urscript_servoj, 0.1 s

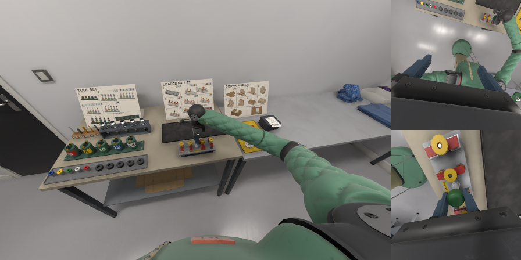R joints 45 36 -57 114 -122 105 157, 666 -114 116, 0 -1 -100, 100 -7 0, 34. L joints 161 53 -105 111 -34 113 -116, 419 263 870, 0 0 -100, 0 -100 0, 110. Torso joints 827. Base. Head -10 45. Camera 141 -12 738, 69 -12 -71, -17 -98 0
servoj([0.7885, 0.6261, -1.0031, 1.9811, -2.1362, 1.8331, 2.7379]) # right
rq_move(176) # right
servoj([2.8101, 0.9316, -1.8400, 1.9434, -0.6020, 1.9708, -2.0209]) # left
rq_move(0) # left
set_torso([0.827])
set_base([0.000, 0.000, 0.0000])
set_head([-0.1745, 0.7844])

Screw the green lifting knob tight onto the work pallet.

servoj([0.8253, 0.6397, -1.0492, 1.9762, -2.1045, 1.8065, 2.4742]) # right
rq_move(145) # right
set_base([0.000, 0.000, 0.0003])
